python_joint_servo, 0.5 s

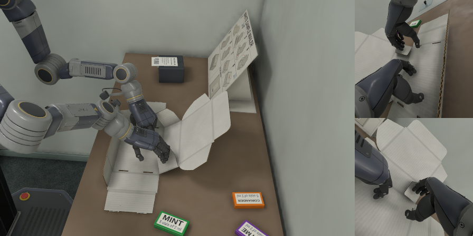R joints 27 72 -120 81 16 -47 96, 576 -83 47, 18 2 -98, 98 10 18, 58, tips 15 10 124, 21 84 126, 4 83 125, -12 84 122, -27 86 110. L joints -5 22 -9 74 26 -65 -40, 523 37 17, 1 0 -100, -65 76 -1, 61, tips 17 -6 124, 24 -82 125, 6 -82 124, -10 -41 62, -21 -40 56. Torso joints 640. Base. Camera 667 -942 895, -2 78 -62, 100 5 4
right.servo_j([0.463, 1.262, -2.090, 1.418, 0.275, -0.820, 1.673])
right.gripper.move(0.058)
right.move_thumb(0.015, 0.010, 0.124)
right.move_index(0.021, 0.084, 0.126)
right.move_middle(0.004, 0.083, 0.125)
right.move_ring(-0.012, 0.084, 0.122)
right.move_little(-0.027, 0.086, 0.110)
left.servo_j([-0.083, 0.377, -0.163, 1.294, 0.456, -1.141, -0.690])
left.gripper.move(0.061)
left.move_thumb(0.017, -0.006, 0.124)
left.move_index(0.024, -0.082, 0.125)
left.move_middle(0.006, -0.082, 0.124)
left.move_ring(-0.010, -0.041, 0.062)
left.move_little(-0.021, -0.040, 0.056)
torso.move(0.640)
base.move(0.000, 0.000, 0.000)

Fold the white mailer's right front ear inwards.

right.servo_j([0.475, 1.533, -2.084, 1.350, 1.013, -0.711, 1.185])
right.move_index(0.021, 0.083, 0.126)
left.servo_j([-0.083, 0.365, -0.161, 1.261, 0.454, -1.112, -0.710])
left.gripper.move(0.046)
left.move_thumb(0.015, -0.011, 0.124)
left.move_index(0.023, -0.082, 0.125)
left.move_middle(0.007, -0.081, 0.125)
